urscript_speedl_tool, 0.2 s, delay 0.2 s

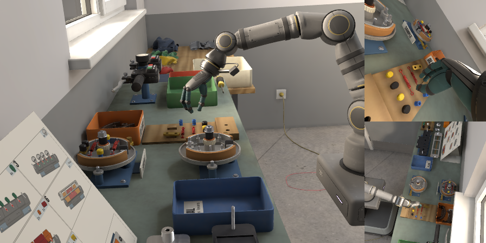R 18 380 1177, -5 100 3, -94 -4 -35, 16, tips 12 25 105, 20 53 106, 6 53 105. Base. Camera 463, -2 34 94, 100 5 0

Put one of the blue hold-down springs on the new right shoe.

speedl(in_tool([-0.046, -0.013, 0.047, 0.00, -0.02, 0.16]), a=5)
rq_move(204)
set_thumb([0.000, 0.000, 0.000])
set_index([0.000, 0.000, 0.000])
set_middle([0.000, 0.000, 0.000])
set_base([0.000, 0.000, 0.00])
